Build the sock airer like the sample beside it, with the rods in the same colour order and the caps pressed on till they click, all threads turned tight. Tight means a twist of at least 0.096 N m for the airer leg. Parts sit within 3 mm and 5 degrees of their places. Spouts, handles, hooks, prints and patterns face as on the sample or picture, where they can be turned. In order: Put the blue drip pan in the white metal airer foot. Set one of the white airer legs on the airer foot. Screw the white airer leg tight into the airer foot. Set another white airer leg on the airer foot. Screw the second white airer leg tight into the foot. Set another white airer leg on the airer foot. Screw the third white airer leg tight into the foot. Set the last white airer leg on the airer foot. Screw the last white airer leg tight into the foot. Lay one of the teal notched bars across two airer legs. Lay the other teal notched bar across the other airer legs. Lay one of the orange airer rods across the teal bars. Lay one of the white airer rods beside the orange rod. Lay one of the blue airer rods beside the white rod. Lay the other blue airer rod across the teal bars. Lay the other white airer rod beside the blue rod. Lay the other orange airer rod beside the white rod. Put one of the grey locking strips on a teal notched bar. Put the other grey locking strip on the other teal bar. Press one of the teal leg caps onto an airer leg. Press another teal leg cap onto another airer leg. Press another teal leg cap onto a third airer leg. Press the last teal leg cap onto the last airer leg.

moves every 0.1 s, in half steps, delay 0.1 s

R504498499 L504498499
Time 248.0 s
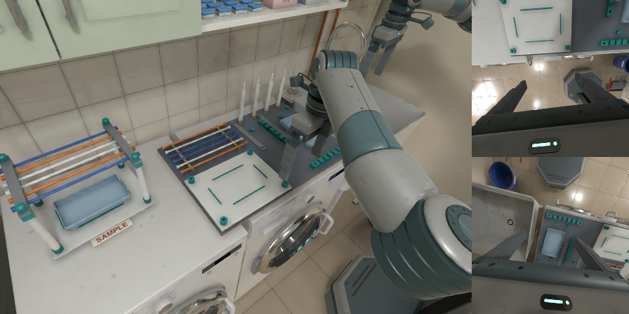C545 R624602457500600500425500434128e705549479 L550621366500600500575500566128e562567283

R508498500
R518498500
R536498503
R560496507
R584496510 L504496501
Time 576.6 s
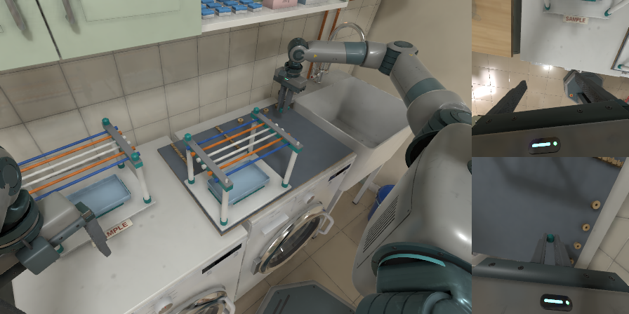C545 R560654479498600504430495571018e646584465 L435621290500600500558500581128e465566211

R467420374502482500500
R465420376502482500500
R463422375500482500500
R460424377500482498500
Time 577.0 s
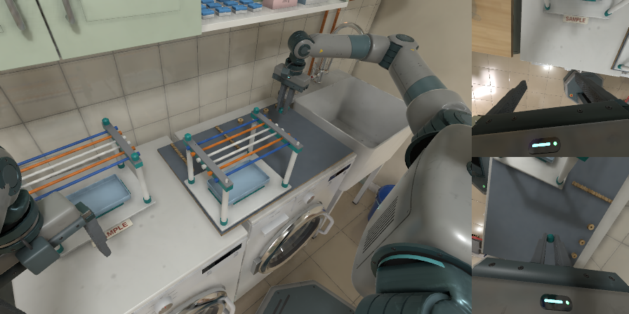C545 R554642460497600506423494564018e641579465 L435621290500600500558500581128e465566211

R459426374500480498500
R455428375499480498500
R451432374499480498500e402452496
R447438374499480498500e395448493
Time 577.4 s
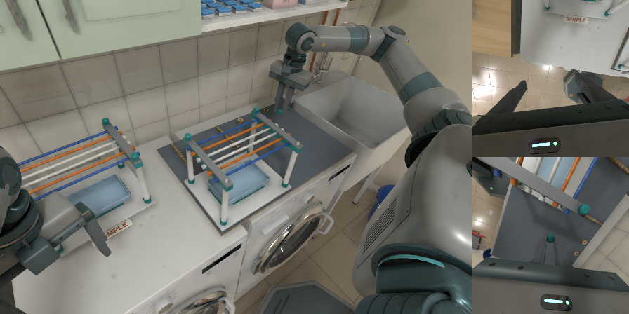C545 R547631441497600505417495555018e629572465 L435621290500600500558500581128e465566211

R445444373499480498500
R441450370496482499500
R440458370496482499500
R436466369496482499500
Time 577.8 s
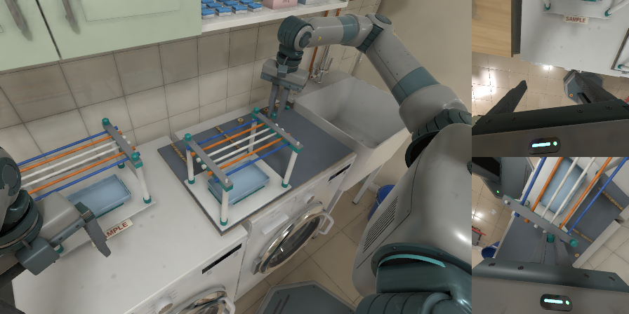C545 R538623420498600505411496546018e610565463 L435621290500600500558500581128e465566211

R433474370496480499500e370464460
R431484370496480499500
R431490370496480499500
R431496370498480500500
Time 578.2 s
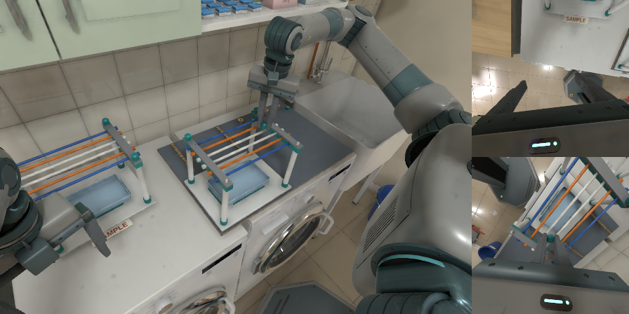C545 R526619400499600503407498536018e589559456 L435621290500600500558500581128e465566211

R429500369498482500500
R429502369496482499500e373488423
R429504369496482499500
R431506372496480499500
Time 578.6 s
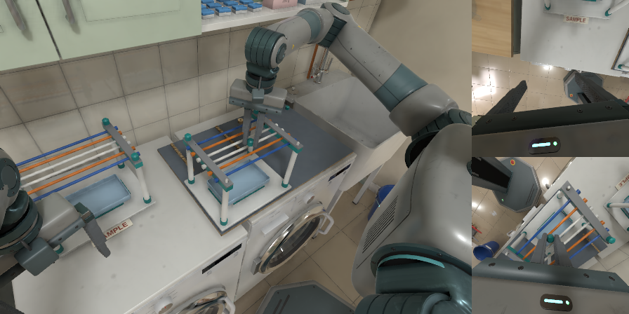C545 R515620379500600502404500527018e568557444 L435621290500600500558500581128e465566211

R432508374496480501500
R439512388496482501500
R451516407498486501500
R468520438
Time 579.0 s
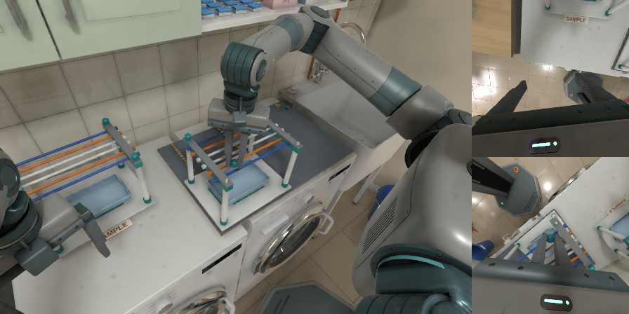C545 R504622361500600500401500517018e552557431 L435621289500600500558500581128e465566211

R482522465500494502500
R494516484
hold
R502502499
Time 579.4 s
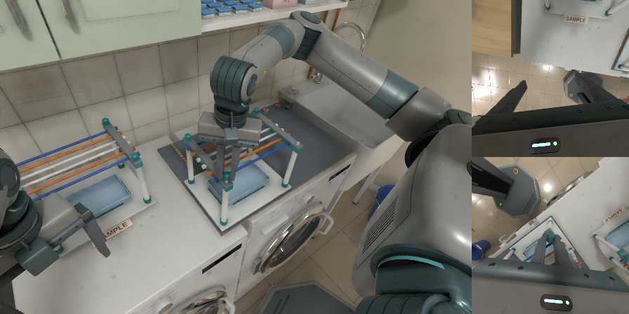C545 R502625356500600500401500515018e549559427 L435621290500600500558500581128e465566211

hold
hold
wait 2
R505498503
hold
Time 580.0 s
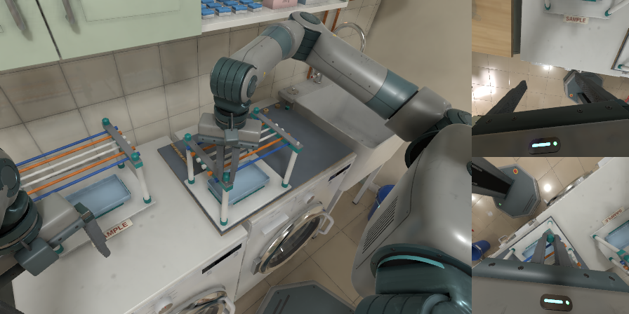C545 R502625356500600500401500514018e549559427 L435621290500600500558500581128e465566211

R505498503
hold
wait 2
R504504501
R504510501
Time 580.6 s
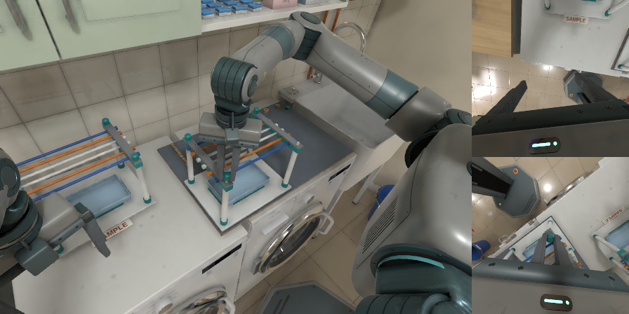C545 R502625356500600500401500514018e549559428 L435621290500600500558500581128e465566211

R504516501
R504516501
R504512501
hold
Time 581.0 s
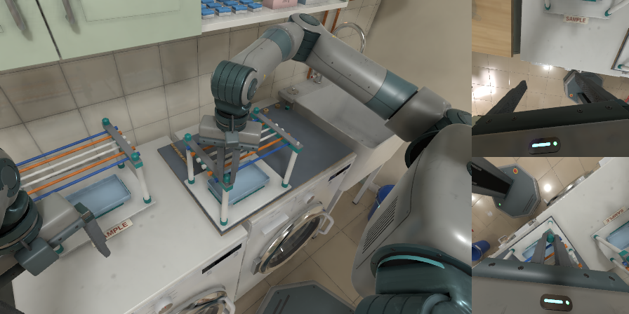C545 R502627356500600500401500514018e549561428 L435621290500600500558500581128e465566211

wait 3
R504504501
R504510501
R504518501
R504524501
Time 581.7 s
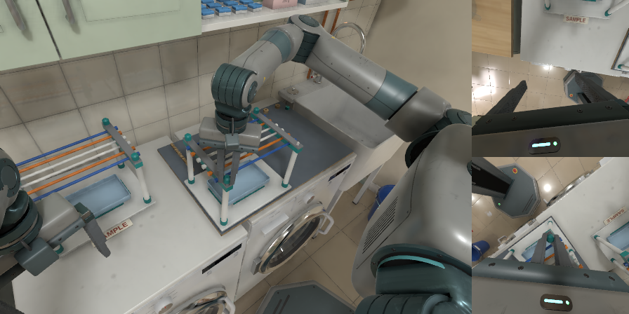C545 R502628356499600500401499515018e549561428 L435621289500600500558500581128e465566211

R504530501
R503534503
hold
hold
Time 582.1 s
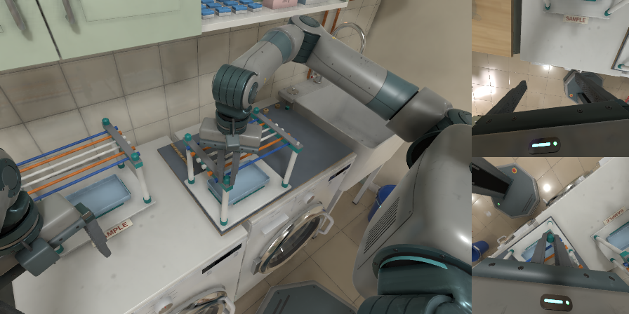C545 R502628356499600500401499514019e549562428 L435621289500600500558500581128e465566211

hold
R503524503e495504495
R506512501e497498495
R506502501
R506494501
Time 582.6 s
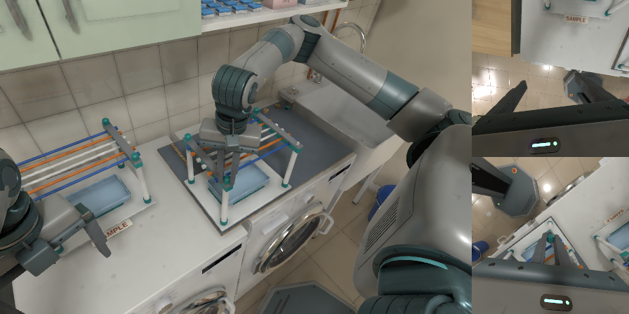C545 R502628356499600500401499515018e549561428 L435621289500600500558500581128e465566211

R506492501
hold
hold
hold
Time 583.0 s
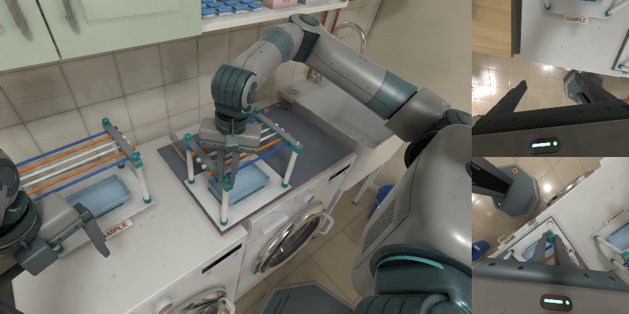C545 R502628356499600500401499514018e549561428 L435621290500600500558500581128e465566211

hold
R504498501500500500500
hold
hold
hold
R504498501500500500500
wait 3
R504498501500500500514
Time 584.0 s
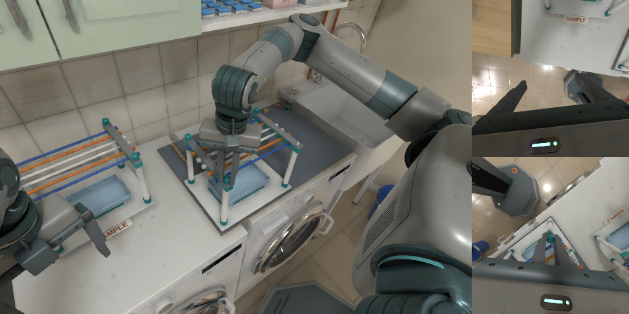C545 R502628356499600500401499514018e549561428 L435621290500600500558500581128e465566211

hold
hold
hold
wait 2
R504484501
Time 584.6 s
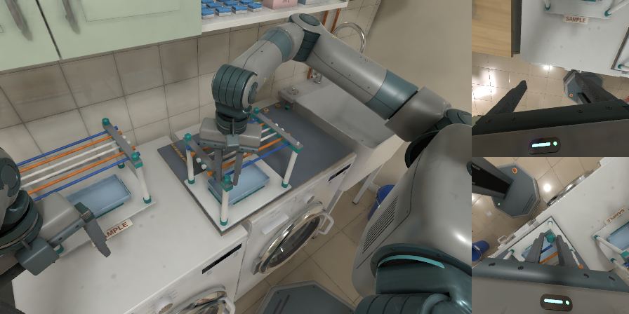C545 R502628356499600500401499515032e549561428 L435621290500600500558500581128e465566211

R504470501500500498500
R507458506
R511456513500502498500
R524462535502508500500
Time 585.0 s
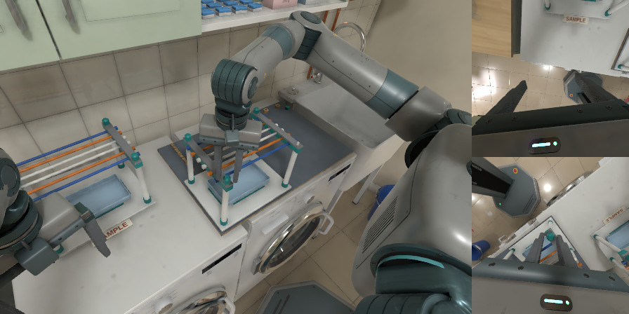C545 R502624357500600500401500515032e550558428 L435621290500600500558500581128e465566211

R537470561502514500500
R554480590504522501500
R565488611504526501500
R574494625504528501500e603498583
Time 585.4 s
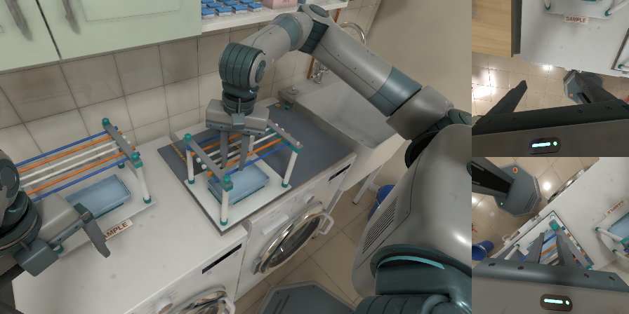C545 R508620366500600501403499522032e559556436 L435621289500600500558500581128e465566211

R577496630504530499500
R579498631504530499500
R579498629504530499500
R577502628504530501500
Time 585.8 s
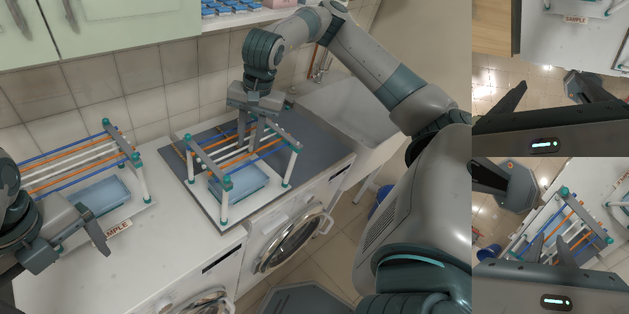C545 R519619387500600503407499538032e578556450 L435621290500600500558500581128e465566211

R579506631504530501500e627518560
R577512630504530501500e629522554
R577516630504530501500e627526546
R575524630504530501500e622534538
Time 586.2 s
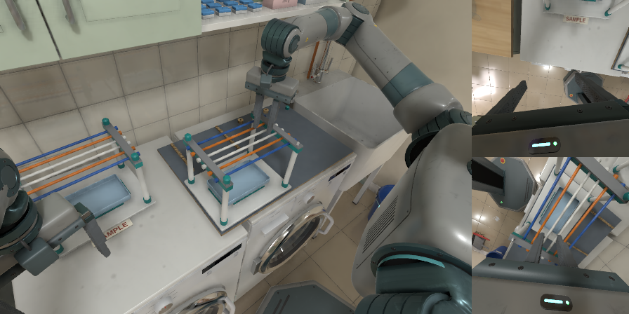C545 R531620407500600505415497552032e599560459 L435621290500600500558500581128e465566211

R575530630504530499500e623540535
R573538629504530499500e617542527
R570544626506528501500
R568550626504528501500
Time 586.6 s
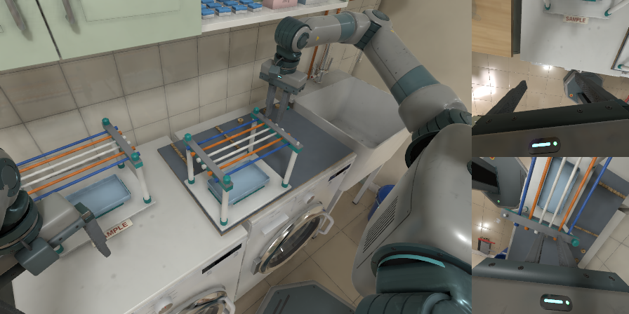C545 R542625428501600507425496566032e619566464 L435621290500600500558500581128e465566211

R564552625504528501500
R562556625504528501500
R560558624504528501500e586536501
R560558624502528499500
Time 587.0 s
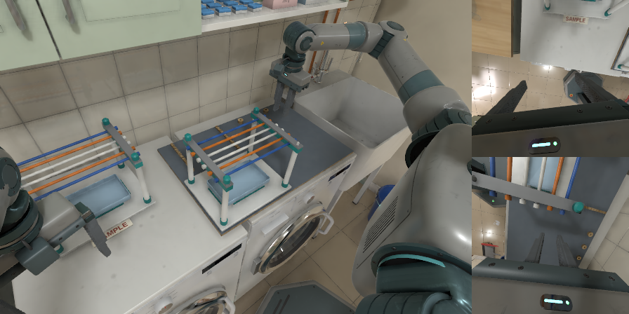C545 R552634448501600508436495576032e634574465 L435621290500600500558500581128e465566211

R557556627502528499500
R555556627500528498500
R551556628500528498500
R550554630500528498500
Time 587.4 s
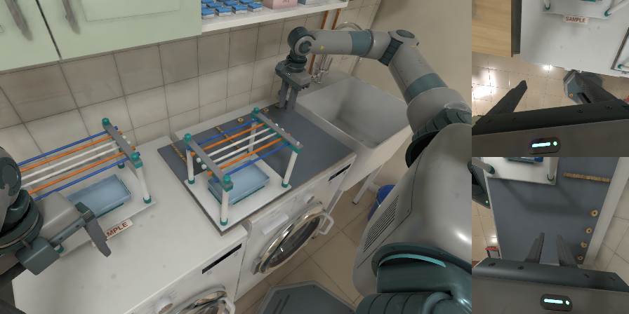C545 R560643468503600508448495585032e644578465 L435621290500600500558500581128e465566211

R548554629500528498500
R546552631499528498500
R546552631499528496500e491516502
R544552630499528496500e476510504
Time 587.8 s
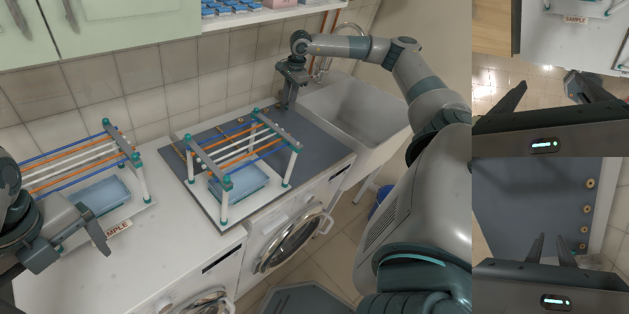C545 R567652489506600505462497592032e646582465 L435621290500600500558500581128e465566211

R544552630499528496500
R542552630499528496500
R541554627501528494500
R537558616501524494500
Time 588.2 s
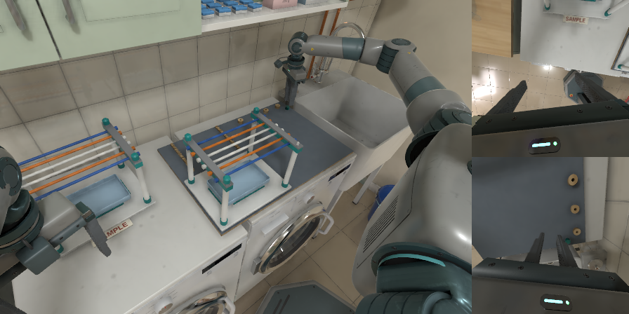C545 R574661509509600502477500597032e641584466 L435621290500600500558500581128e465566211

R529558598501520496500
R521552567503514497500
R511542538502508499500
R504526516
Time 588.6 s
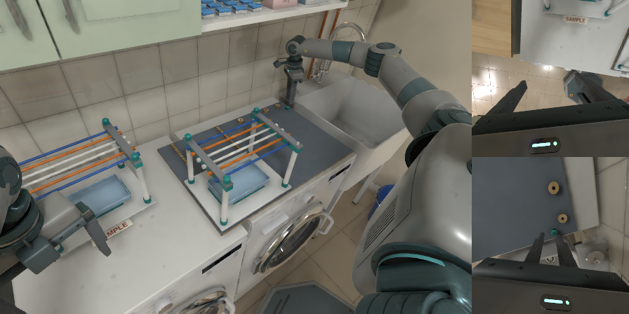C545 R579670524512599501487501599032e633589466 L435621290500600500558500581128e465566211

R501512504502502500500
hold
hold
hold
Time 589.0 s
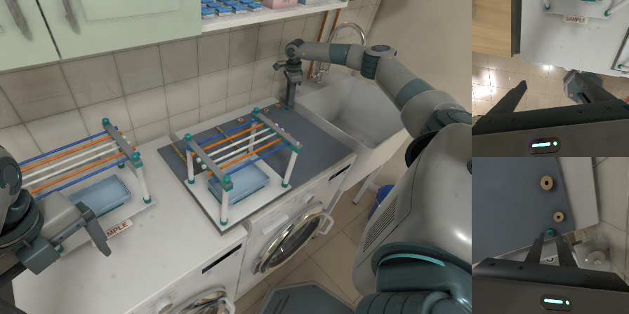C545 R580673526512599501489500599032e632590466 L435621290500600500558500581128e465566211

hold
hold
R499496496
R497496495
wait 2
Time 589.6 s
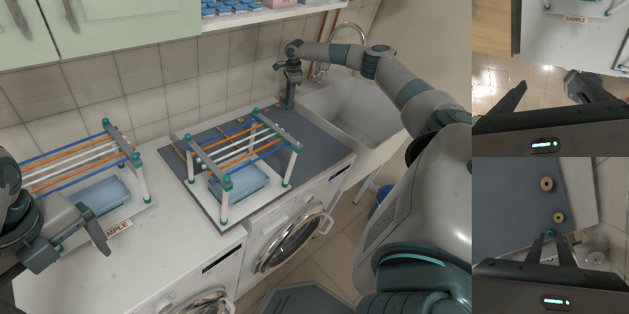C545 R579673526512599501489500599032e632590466 L435621290500600500558500581128e465566211

hold
hold
R501504496
R501514496
R501528496
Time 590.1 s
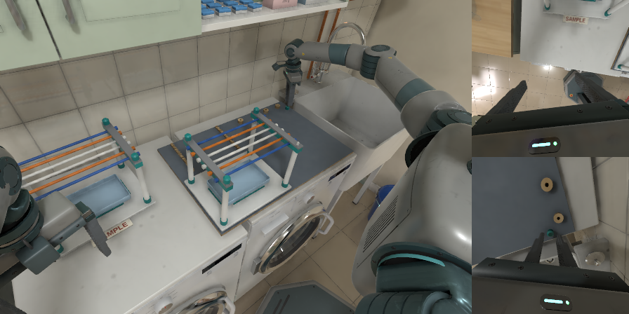C545 R579673525512599501489500599032e632590466 L435621290500600500558500581128e465566211

R500538498
R500538498
R502532499
hold
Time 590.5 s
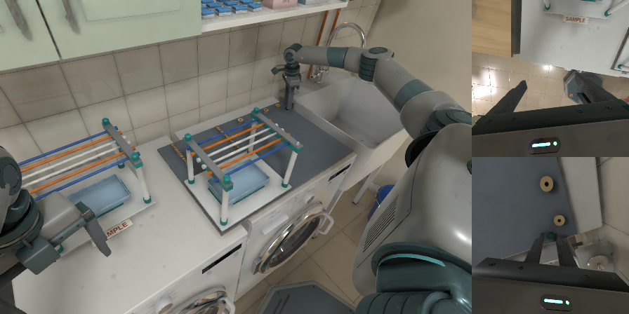C545 R579679525512599501489500599032e630593466 L435621290500600500558500581128e465566211

hold
hold
hold
R500498498500500500468
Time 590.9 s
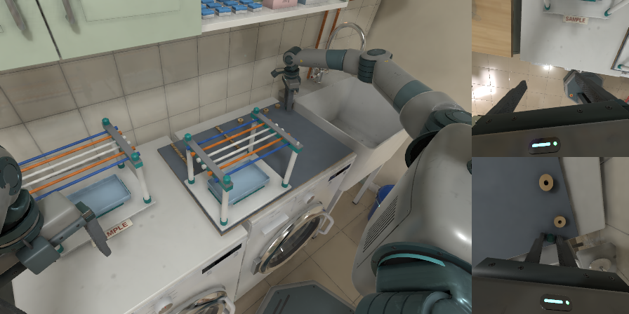C545 R579681525512599501489500599032e630593466 L435621290500600500558500581128e465566211

hold
hold
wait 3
R502486499
R501474494
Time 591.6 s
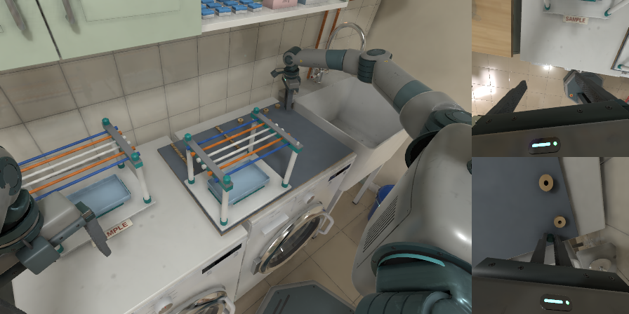C545 R579680525512599501489500599019e630593466 L435621290500600500558500581128e465566211

R499454479500496500500
R496440460500490500500
R489430429500482502500
R486428400500476502500
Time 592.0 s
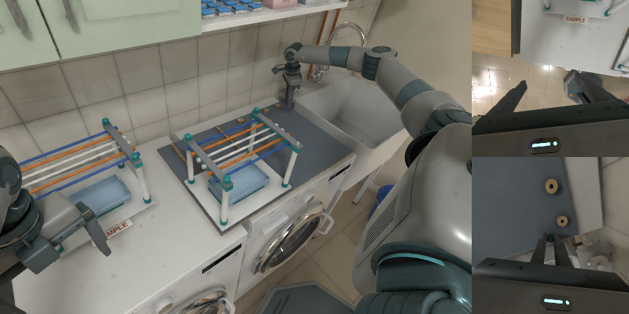C545 R578673521512599502484500599019e636589466 L435621290500600500558500581128e465566211

R482428380498472501500e562466493 Le497502505
R481430370498470501500e556468491
R480432365496470501500
R480434363496468501500
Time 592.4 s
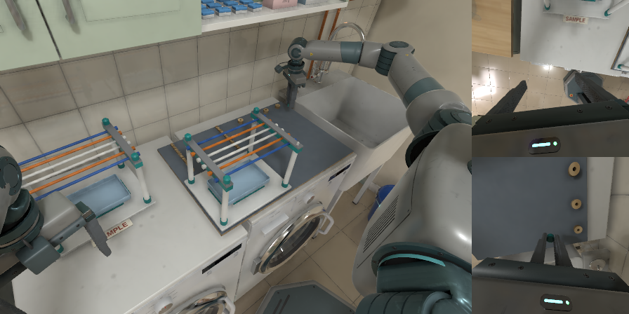C545 R575662502510599504469499595019e646584465 L435621290500600500558500581128e465566211

R481436361496468501500
R481436361498468501500
R481438361498470501500
R479438361498470500500
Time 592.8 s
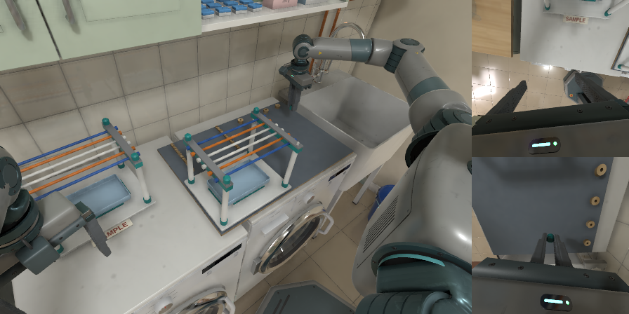C545 R571652480508599506453499588019e650582464 L435621290500600500558500581128e465566211

R479440361498470500500e485478502
R479438361498468500500e472472503
R479440361498468500500e462470505
R481440361498468500500e452464504
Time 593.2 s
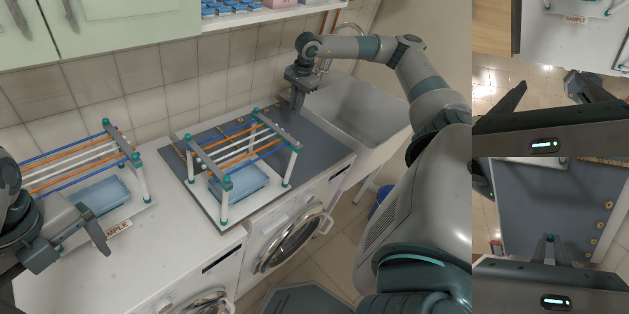C545 R568643459507599507439499579019e648578464 L435621290500600500558500581128e465567211

R481440361498468500500
R481440361499468498500
R479438361499468498500
R479440361499468498500
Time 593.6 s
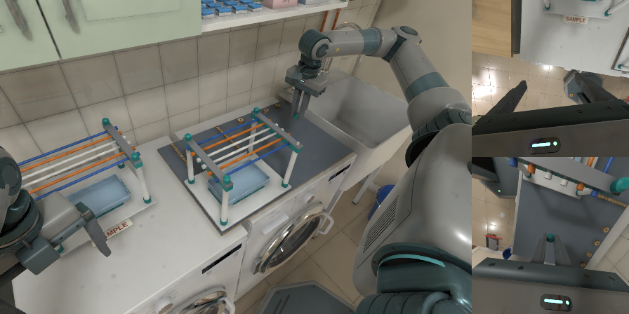C545 R565633438506599509426499567019e638572465 L435621290500600500558500581128e465566211

R477444360499468498500
R477448358499468498500e387442491
R473454357499468498500e374438483
R472462361499468498500e368438474
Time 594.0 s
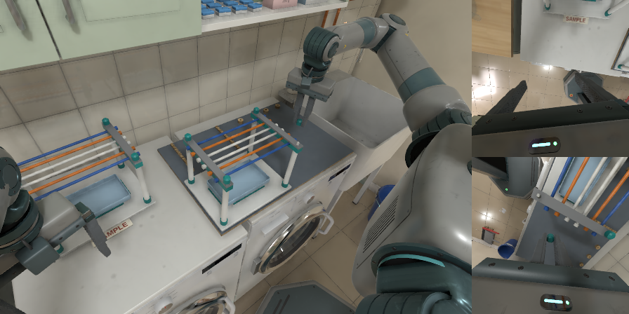C545 R561625416506599510416499554019e622563464 L435621290500600500558500581128e465566211

R475476376499472498500e377448472
R478490396498476500500
R485504428
R492514459
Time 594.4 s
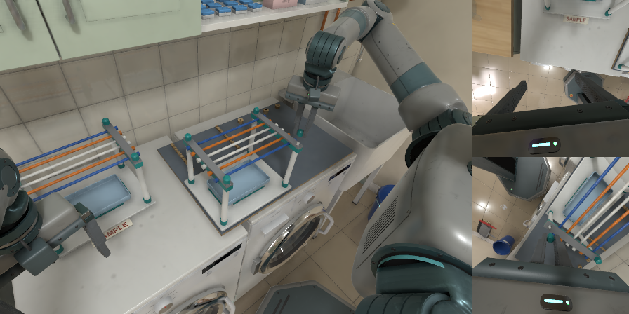C545 R556622399505599511409500541019e604556459 L435621289500600500558500581128e465566211

R498514481500496500500
hold
hold
hold
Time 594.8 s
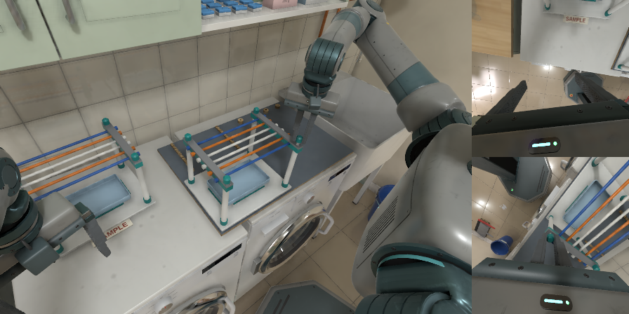C545 R556624396505599511408500540019e601556459 L435621290500600500558500581128e465566211

hold
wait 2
R505500503
hold
hold
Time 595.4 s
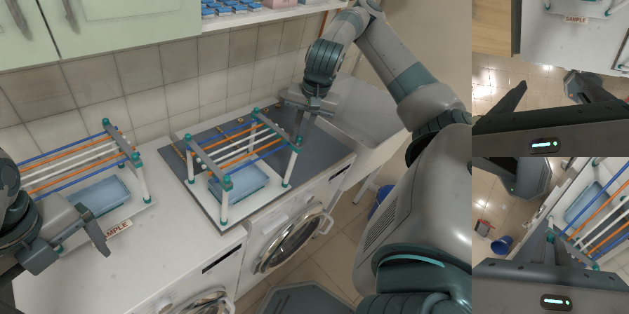C545 R556624397505599511408500540019e601556459 L435621290500600500558500581128e465566211

hold
hold
R502504500
R502510500
R504516501
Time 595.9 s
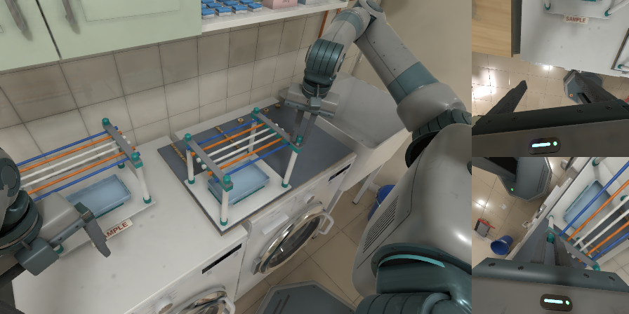C545 R556625397505599511408500540019e601557459 L435621290500600500558500581128e465566211

R504518501
hold
hold
hold
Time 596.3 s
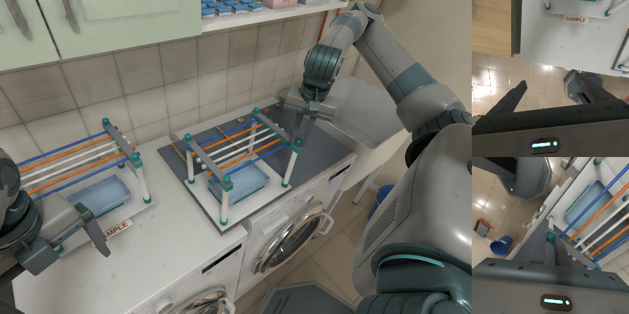C545 R556627397505599511408500540019e601558459 L435621290500600500558500581128e465566211

hold
R504506501
R504510501
R504518501
R504524501
R503530503
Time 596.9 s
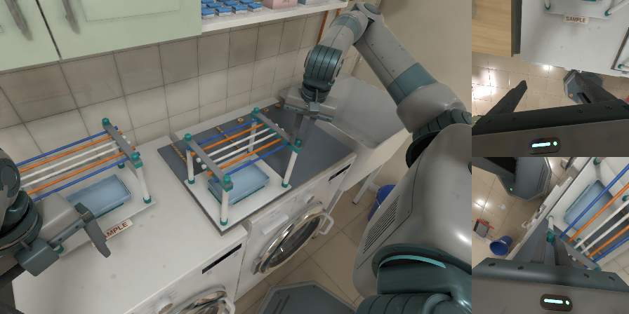C545 R556628397505599511408500540019e601559459 L435621289500600500558500581128e465566211

R503534503
hold
hold
hold
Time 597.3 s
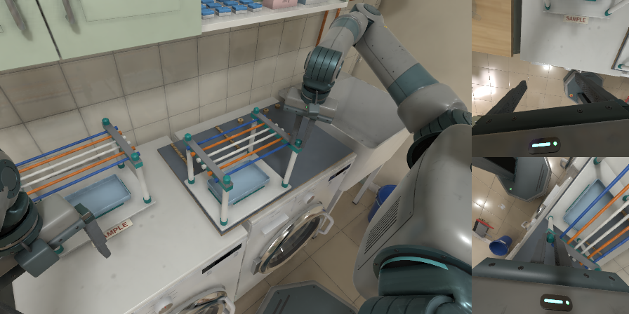C545 R556628397505599512408499540019e600559460 L435621289500600500558500581128e465566211

R505522503
R503512503
R504502501
R504494501
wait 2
